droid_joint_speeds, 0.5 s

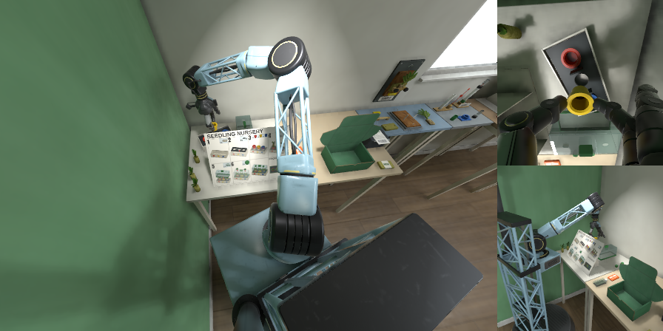R joints 33 59 61 87 122 -74 -116, 798 5 151, -6 -11 -99, 91 -42 0, 41, tips 0 -33 175, 30 102 174, 0 31 178, -30 102 174. Torso joints 503. Base. Camera 4 170 843, 51 -26 -82, -46 -89 0

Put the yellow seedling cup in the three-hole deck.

[-0.04, 0.10, -0.10, 0.01, -0.07, 0.12, 0.03, 0.83, 0.000, 0.000, 0.000, 0.000, 0.000, 0.000, 0.000, 0.000, 0.000, 0.000, 0.000, 0.000, 0.001, 0.000, 0.000, 0.000]
